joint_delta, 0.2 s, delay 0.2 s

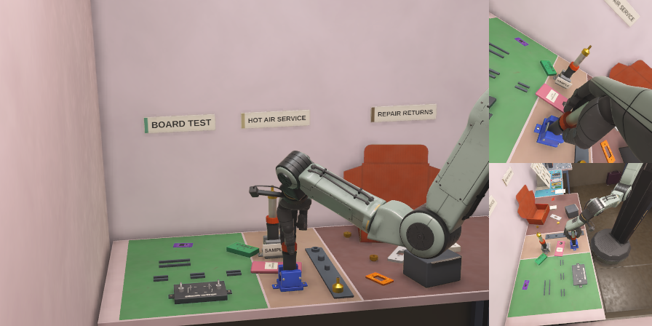R joints -22 20 90 -30 -87 52, 665 139 119, 0 0 -100, 83 -56 0, 32, tips 12 29 148, 31 78 150, 9 82 150, -13 51 68. Torso joints 745. Camera -679 993 733, 85 -46 -24, -48 -88 -2

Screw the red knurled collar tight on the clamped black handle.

R499501498495493511504t501498500i500503500m500502500r500500500
